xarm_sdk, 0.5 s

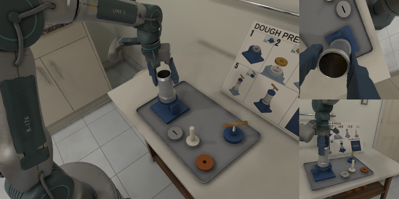R 394 336 164, -1 0 -100, -95 31 1, 59. Camera 354 -275 676, -1 72 -70, 97 -16 -18
arm.set_servo_cartesian([394.1, 335.8, 164.0, 179.5, -0.5, -107.8])
arm.set_gripper_position(561)

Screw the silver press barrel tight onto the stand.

arm.set_servo_cartesian([419.4, 356.0, 163.3, 179.8, -0.1, -174.3])
arm.set_gripper_position(471)
